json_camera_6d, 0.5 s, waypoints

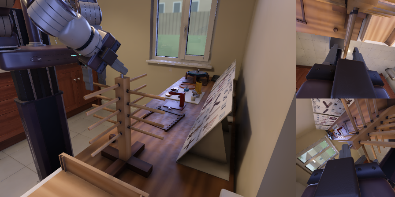R -80 -89 493, 45 32 84, -55 83 -2, 0. L -186 -51 577, -3 93 37, -48 32 -82, 50. Base. Camera 469, 2 -93 -37
{"right": {"position": [-0.080, -0.089, 0.493], "rotation": [0.706, 0.452, -0.546, -0.551, 0.835, -0.021], "gripper": 0.000}, "left": {"position": [-0.186, -0.051, 0.577], "rotation": [0.875, 0.203, -0.440, -0.484, 0.315, -0.816], "gripper": 0.050}, "base": [0.000, 0.000, 0.000]}

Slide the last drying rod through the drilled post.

{"right": {"position": [-0.080, -0.084, 0.496], "rotation": [0.704, 0.456, -0.544, -0.559, 0.829, -0.029], "gripper": 0.000}, "left": {"position": [-0.177, -0.083, 0.587], "rotation": [0.876, 0.203, -0.438, -0.482, 0.317, -0.817], "gripper": 0.054}, "base": [0.000, 0.000, 0.000]}
